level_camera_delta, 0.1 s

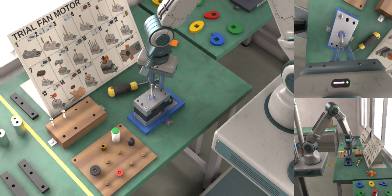R 34 1007 850, -1 100 0, -94 -1 33, 19. Base. Camera 1117, 0 78 62, 100 0 0

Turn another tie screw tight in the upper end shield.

R500500500500443500500 B500500500
